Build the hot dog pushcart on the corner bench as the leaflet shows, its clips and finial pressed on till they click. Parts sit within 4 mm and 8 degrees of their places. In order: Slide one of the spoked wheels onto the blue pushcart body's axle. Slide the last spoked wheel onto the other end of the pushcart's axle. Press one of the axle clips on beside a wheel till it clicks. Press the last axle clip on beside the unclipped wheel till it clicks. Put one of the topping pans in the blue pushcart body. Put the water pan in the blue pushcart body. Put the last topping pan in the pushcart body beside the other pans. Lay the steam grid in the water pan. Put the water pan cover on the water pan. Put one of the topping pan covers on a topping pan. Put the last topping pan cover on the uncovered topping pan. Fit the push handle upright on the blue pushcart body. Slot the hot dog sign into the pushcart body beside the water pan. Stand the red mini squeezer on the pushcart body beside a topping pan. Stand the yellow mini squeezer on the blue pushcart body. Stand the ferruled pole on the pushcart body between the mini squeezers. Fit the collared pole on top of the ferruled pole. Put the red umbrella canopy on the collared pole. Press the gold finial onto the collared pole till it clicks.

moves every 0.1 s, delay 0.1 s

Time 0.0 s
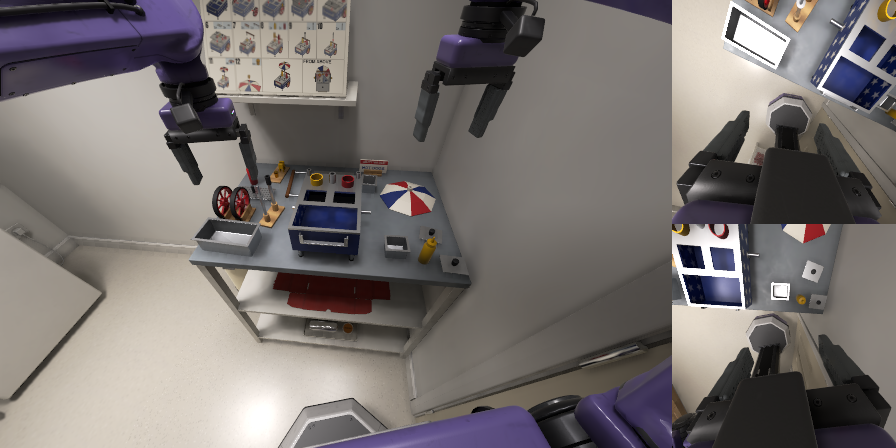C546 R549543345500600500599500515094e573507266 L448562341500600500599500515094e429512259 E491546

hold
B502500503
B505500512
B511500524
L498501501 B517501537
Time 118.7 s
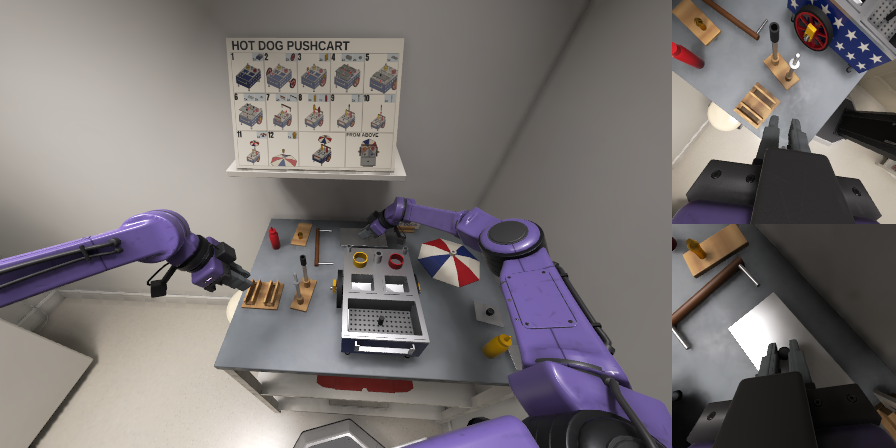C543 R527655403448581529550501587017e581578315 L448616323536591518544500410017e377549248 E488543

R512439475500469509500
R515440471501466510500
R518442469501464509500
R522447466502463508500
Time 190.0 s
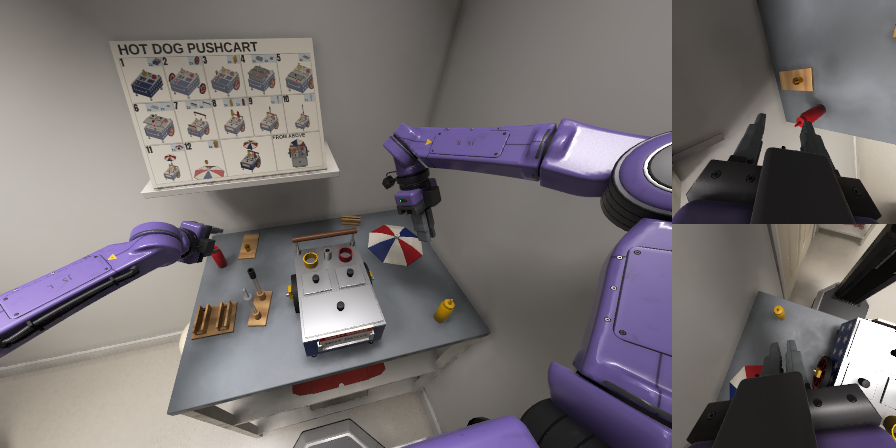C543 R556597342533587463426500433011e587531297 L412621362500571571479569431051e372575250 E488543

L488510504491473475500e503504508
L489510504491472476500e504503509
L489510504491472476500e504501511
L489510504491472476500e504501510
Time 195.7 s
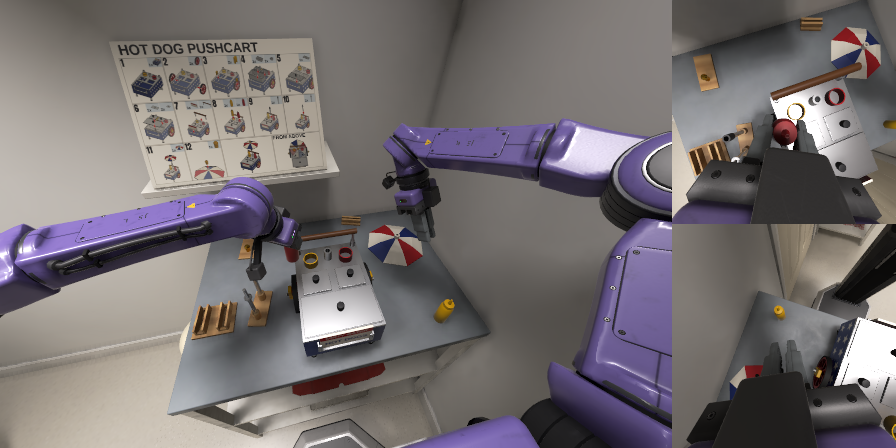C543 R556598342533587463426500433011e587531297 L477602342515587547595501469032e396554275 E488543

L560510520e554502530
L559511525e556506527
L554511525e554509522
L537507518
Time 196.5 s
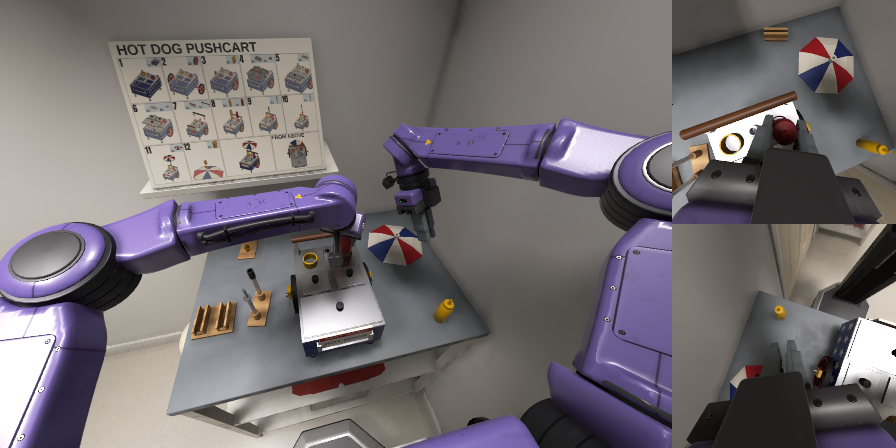C543 R555598342533587463426500433011e586531297 L508607353515587547595500469032e424555289 E488543

hold
hold
L500500501
hold
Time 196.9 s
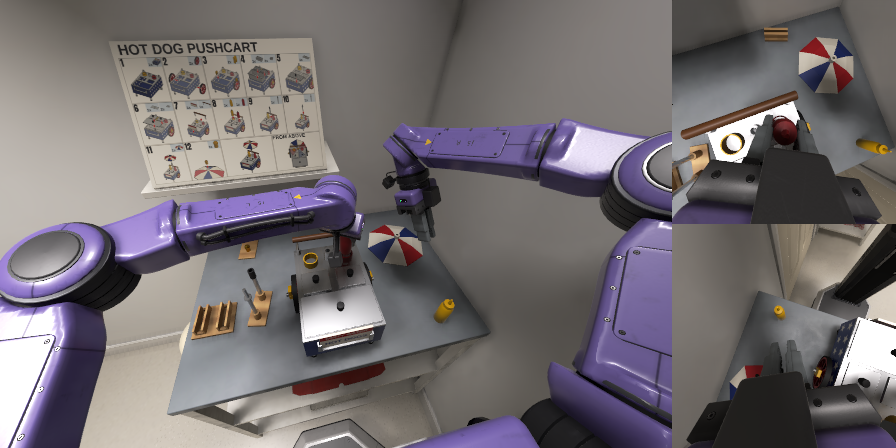C543 R555598342533587463426500433011e586531297 L508607353515587547595500468032e424555289 E488543

hold
L500500500
hold
hold
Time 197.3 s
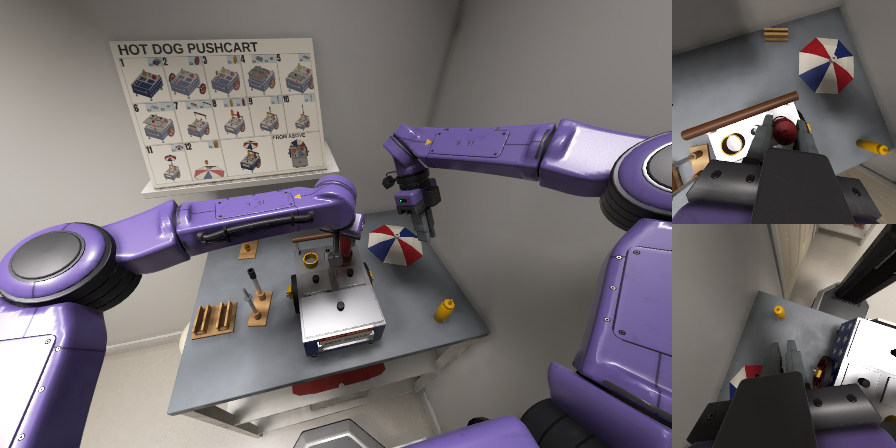C543 R556598342533587463426500433011e587531297 L508607353515587547595500469032e425555289 E488543

L500501500
L500503500
L500505500
L500506500
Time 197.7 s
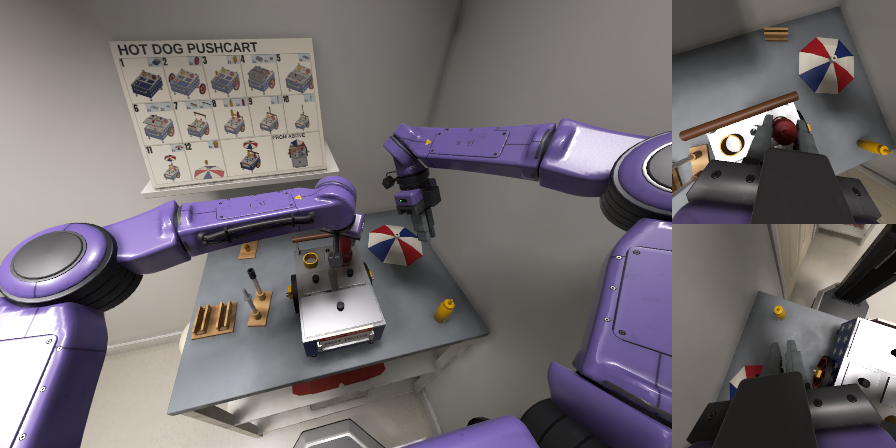C543 R556598342533587463426500433011e587531297 L508608353515587547595500469032e425555289 E488543

L500507500
L500507499
L500506499
L500506499
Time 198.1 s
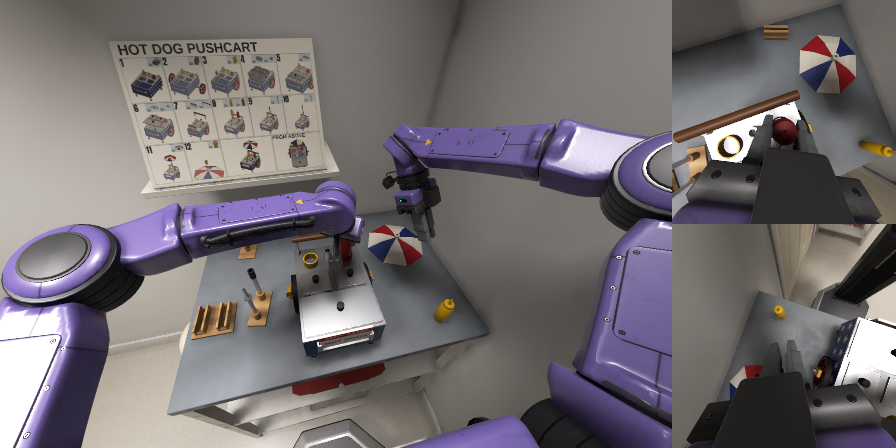C543 R556598342533587463426500433011e587531297 L508610353515587547595500468032e425556290 E488543

L500506500
L500507500
L500507500
L500506500
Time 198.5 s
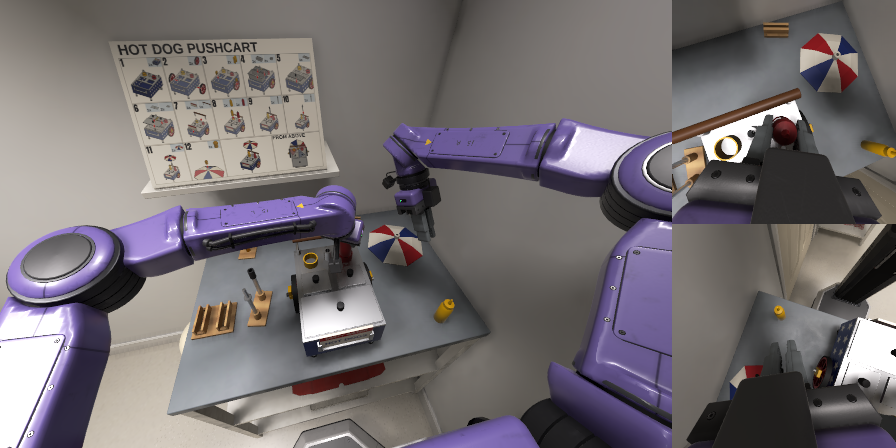C543 R556598342533587463426500433011e587531297 L508613353515587547595500469032e425557290 E488543

L500506499
L500506499
hold
hold
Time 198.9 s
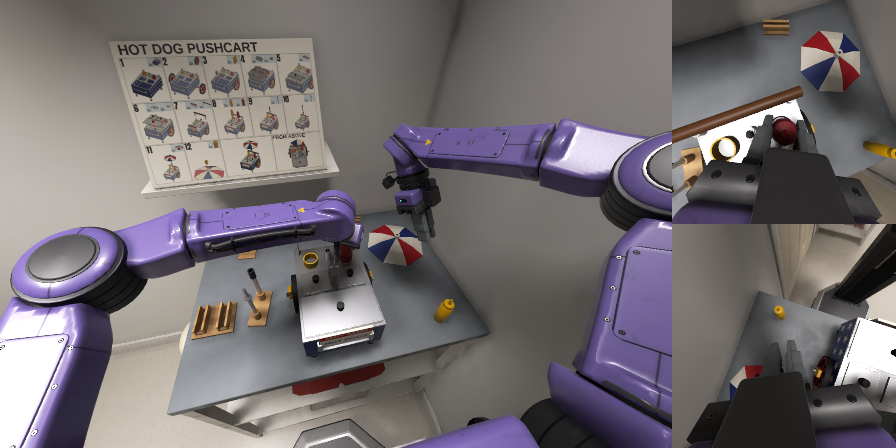C543 R556598342533587463426500433011e587531297 L508615353515587547595500469032e425558290 E488543

hold
L500500500500500500510
L500500500500500500506
hold
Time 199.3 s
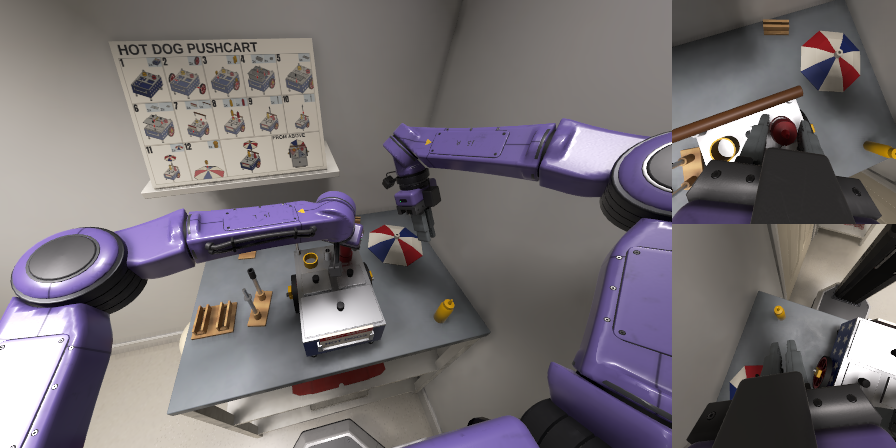C543 R556598342533587463426500433011e587531297 L508615353515587548595500469041e425558290 E488543

hold
R504510496498498497540 L499491498
R511528489493495492500 L498475494
R517544483489492487500 L495461490e490482492
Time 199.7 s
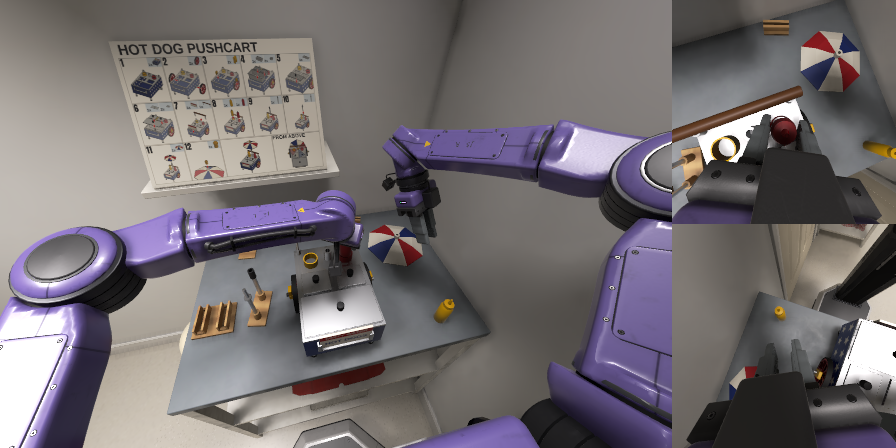C543 R556599341536585462426500432038e586532297 L508614353515587548595500469038e425558290 E488543

R520551480487490485500 L490454489500501500500e487480490
R520552479487490484500 L478461487499505501500e475486488
R520551480487490484500 L461474481497512502500e458496484
R520551480487490484500 L447488476496518503500e444506479
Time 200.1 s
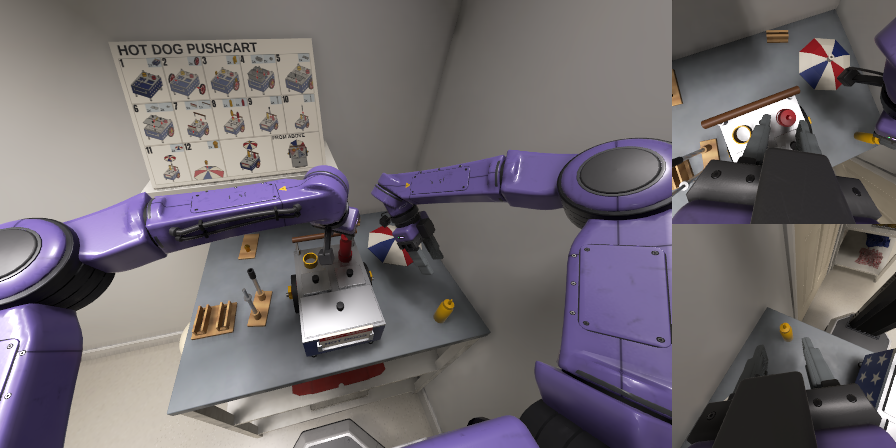C543 R563618334555570454435502424051e582537303 L503599349517587547594501465038e420551287 E488543

R519551481486490484500 L439497474496519503500e439513474
R515541484489491487500 L438501474496519503488e442516470
R509524491 L439502473495519503500e446517466
L439505473495519503500e450520463
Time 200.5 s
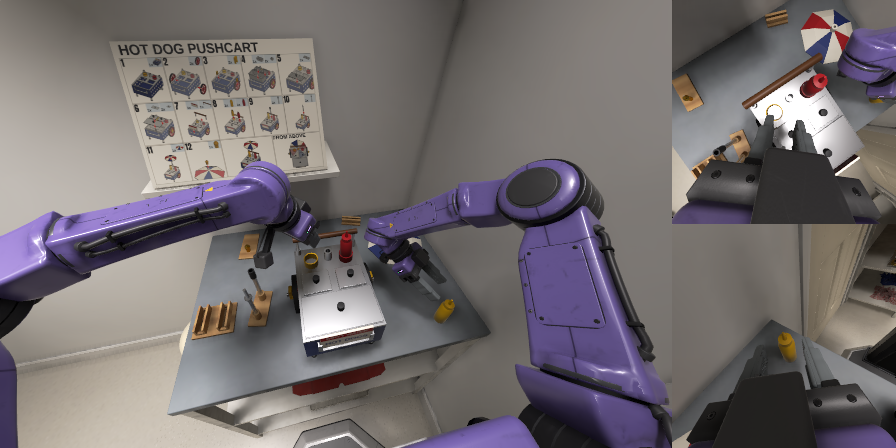C543 R570634328572551452444500417051e574547311 L483597340524589539583502444026e400554278 E488543

L440509472495519503500e455521461
R500500499500500500500 L440517473496518503500e460524460
L441524474496518503500
L443530475496518504500
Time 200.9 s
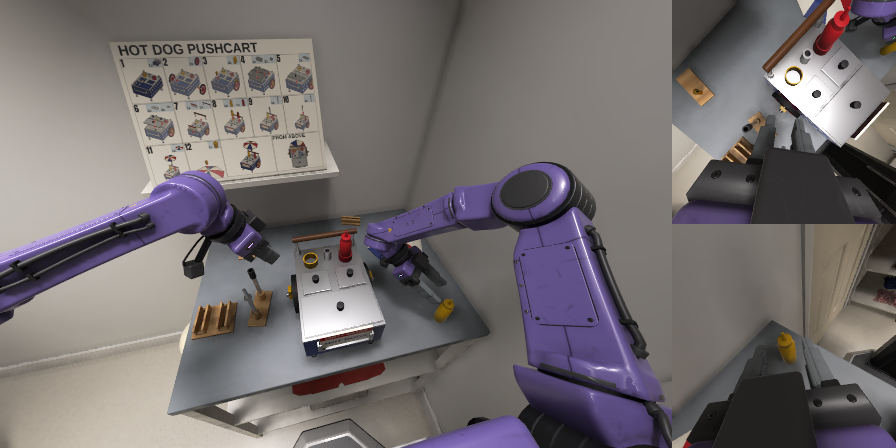C543 R570636327572550453445500416051e572548312 L461601330529591529568501427026e382562264 E488543

L446535476495518504500
L458530480496515503500
L476520488
hold
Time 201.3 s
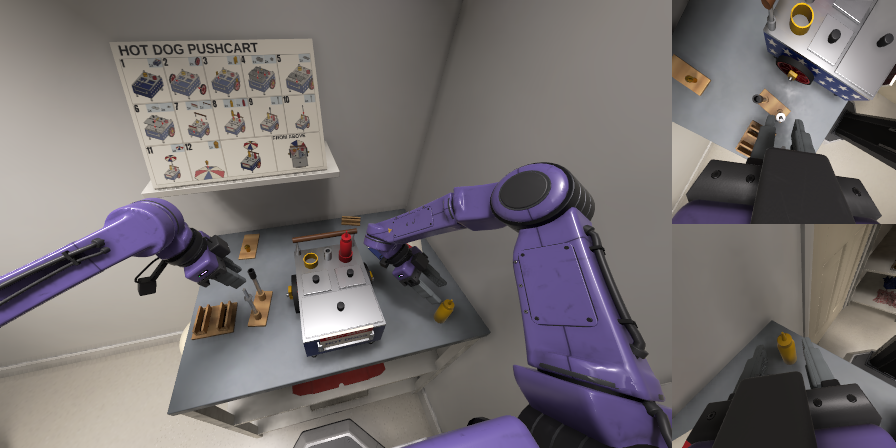C543 R570636327573550453445500416051e573548312 L444612323530594519552500415026e373569250 E488543

hold
L500500500
hold
R500499501500504500500 L494493499
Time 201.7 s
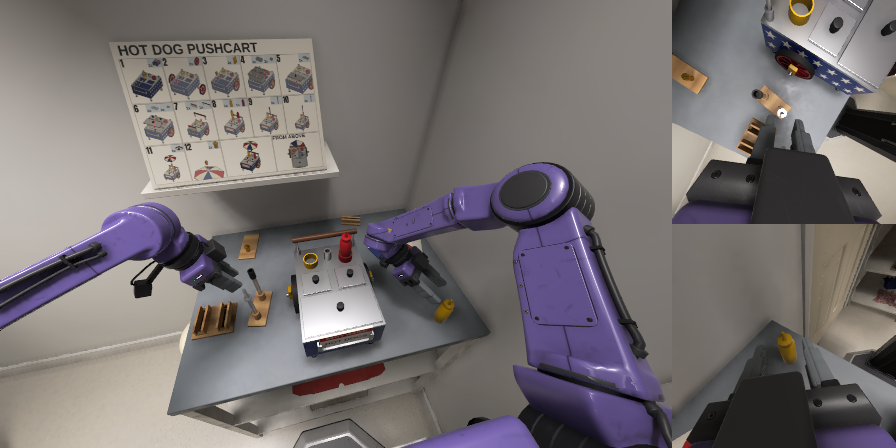C543 R570636327572550453445500416051e572548312 L442613322530594518551500414026e372570248 E488543

R501499502500511500500 L485482497e497497491
R503500504500517500500 L477471495e496496487
R504501505500520500500 L474466494499500501500
R503501504500517500500 L479472495
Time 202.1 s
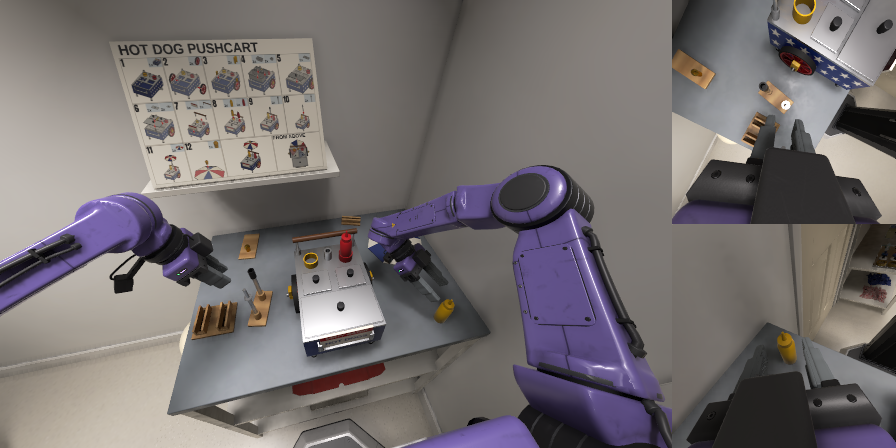C543 R571636328565550443434500425051e573550313 L437606321530594518551500414026e371569246 E488543

R502500502 L487483497
L495494499
hold
hold
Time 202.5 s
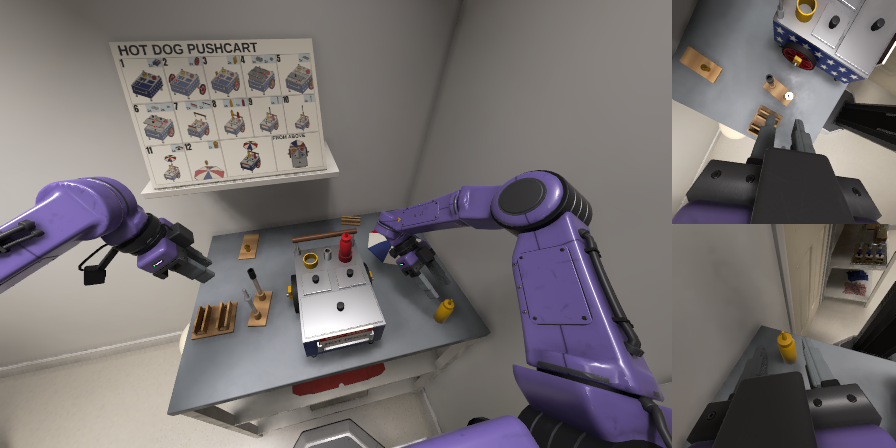C543 R572636329558550435426500433051e575552313 L432600320529594517551500414026e370567243 E488543

hold
R499500498500493500500
R497500496500486500500
R496500495500481500500
R495500495500480500500
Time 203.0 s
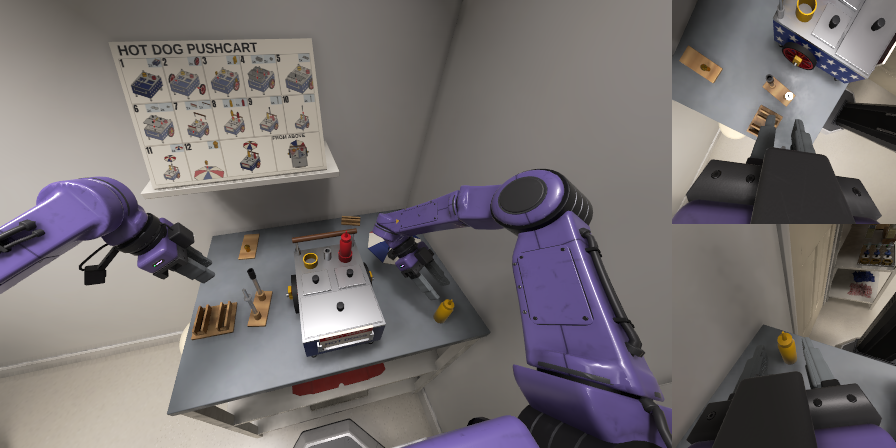C543 R571636328562550440431500428051e574551313 L432600320529594517551500414026e370567243 E488543

R497500497500486500500
hold
R500500500
hold
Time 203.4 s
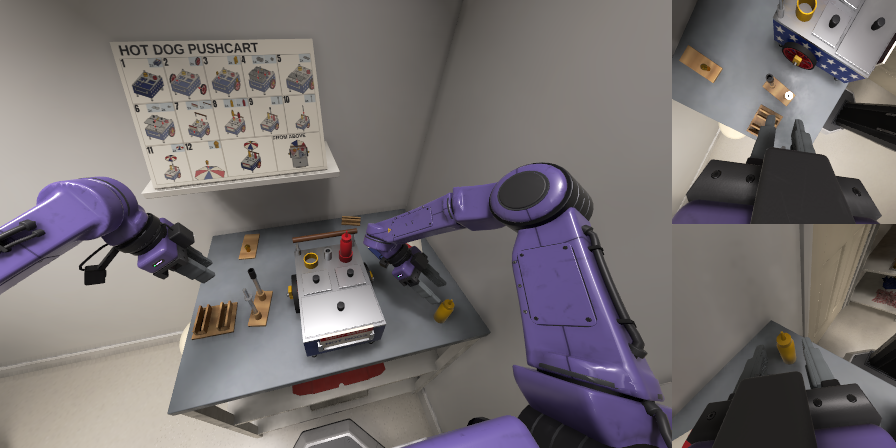C543 R570636327573550452445500416051e572548313 L432600320529594517551500414026e371567243 E488543

hold
hold
hold
R502500501500507500500
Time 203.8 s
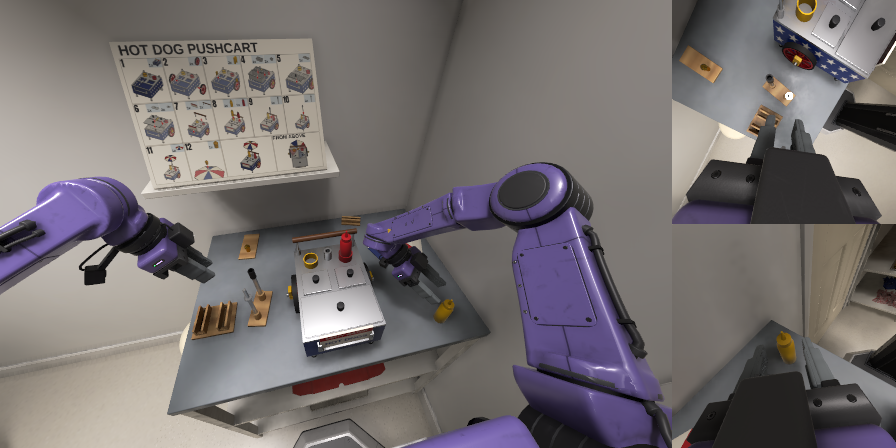C543 R570636327573550452445500416051e572548312 L432600320529594517551500414026e370567243 E488543

R504500503500514500500
R505501505500520500500
R504501505500520500500
R503500503500514500500
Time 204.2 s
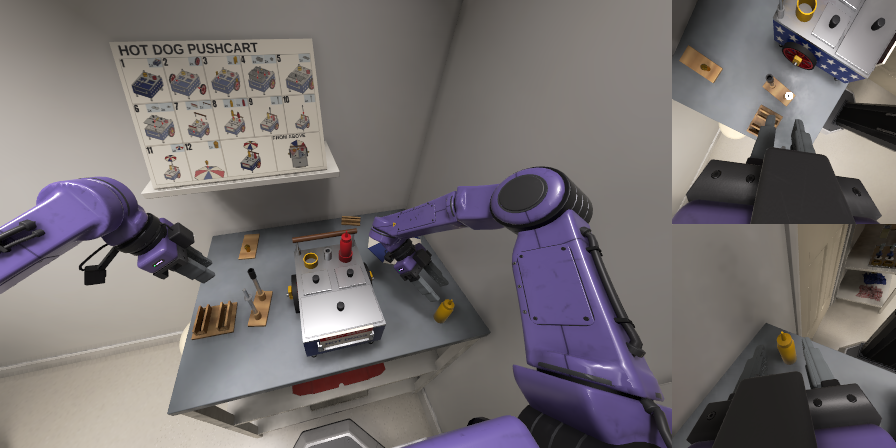C543 R571636328563550441432500427051e573550313 L432600320529594517551500414026e370567243 E488543

hold
hold
hold
hold
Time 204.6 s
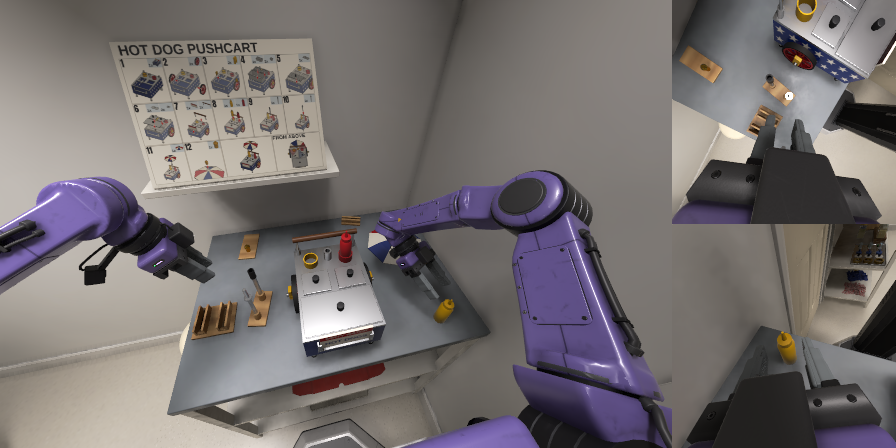C543 R572636329558550435425500433051e575552313 L432600320529594517551500414026e370567243 E488543

R499501498500493500500
R498501497500485500500
R496500495500480500500
R495499495501480500500
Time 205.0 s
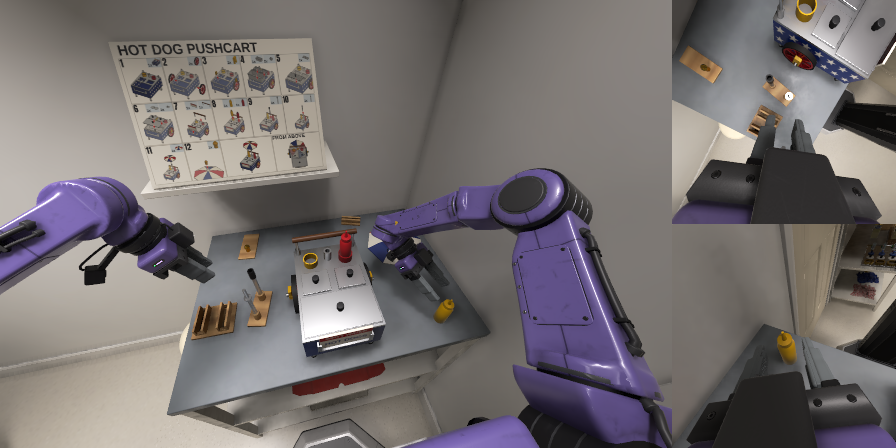C543 R571636328565550442433500426051e574551313 L432600320529594517551500414026e370567243 E488543

R496499497501486500500
hold
hold
hold
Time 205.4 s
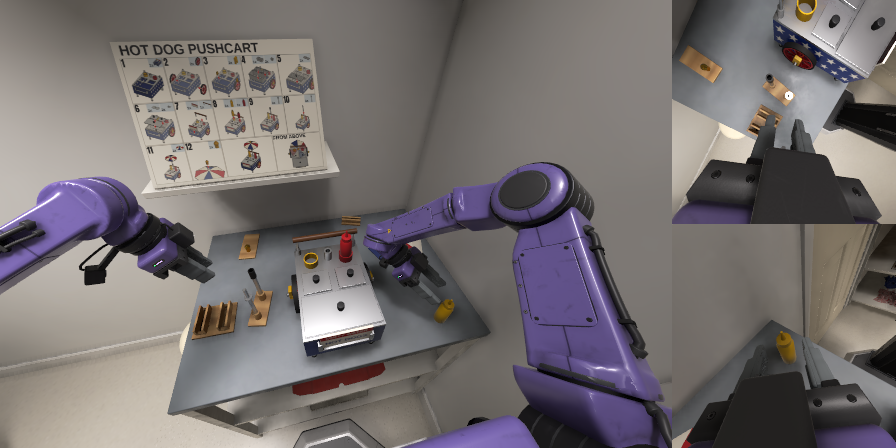C543 R570636327573550453446501416051e572548312 L432600320529594517551500414026e370567243 E488543

hold
R500499499
R500495499e500495500 L500495500e500496500
R500487500e500487500 L500486500e500488500
R500478500e500478499 L500477500e500479500
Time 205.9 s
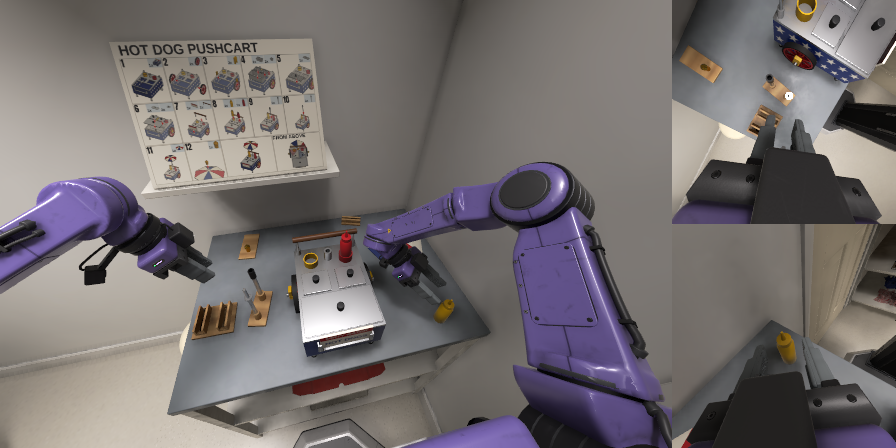C543 R570636327573550453445501416051e572548312 L432600320529594517551500414026e370567243 E488543

R500472500e501473498 L500471499e500475500
R501471499e501472498 L500471499e500474500
R501473500e500474499 L500473500e500475500
R500479500e500478501 L500479500e500478499
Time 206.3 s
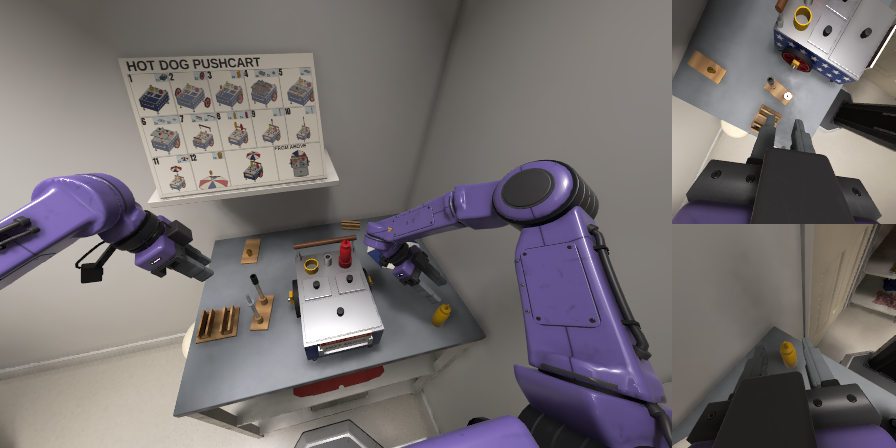C543 R570634327573550453445501416051e572547312 L432598320529594517551500414026e370567243 E488543

Re499486503 Le499484499
R500496500 L500496500
hold
hold
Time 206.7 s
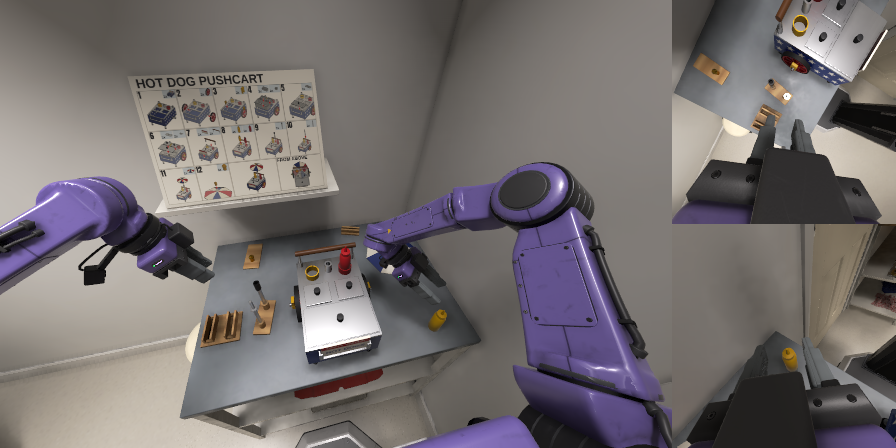C543 R570636327573550453445500416051e572549313 L432601320529594517551500414026e370568243 E488543

hold
hold
R500514500
R500528500499500501500
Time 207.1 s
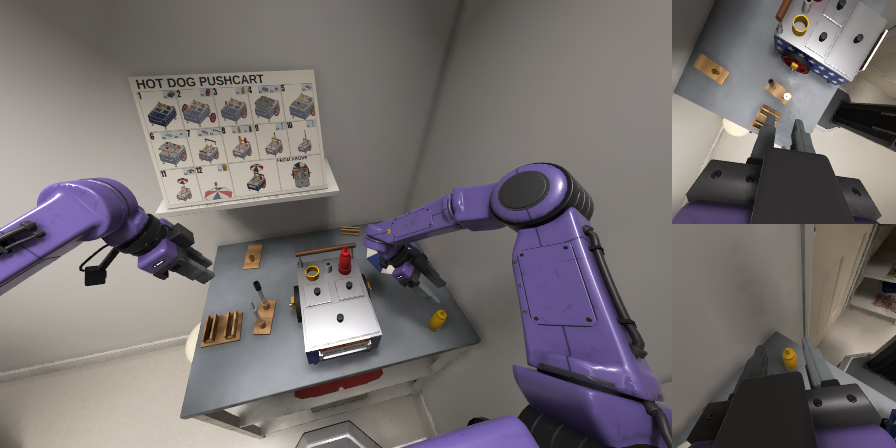C543 R570637327573550453445501416051e572549312 L432601320529594517551500414026e370568243 E488543

R500539500
R501538500
R501527500
hold
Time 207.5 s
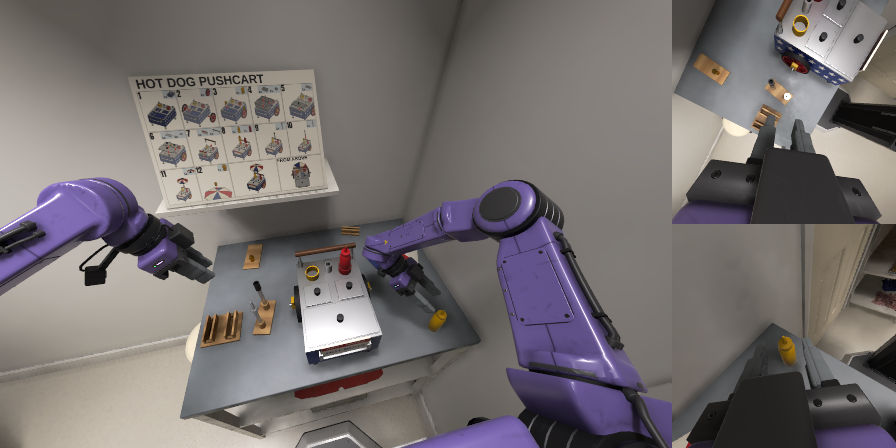C543 R570649327572550452445499416051e571557315 L432601320529594517551500414026e370568243 E488543

hold
hold
hold
R505511497500501500500
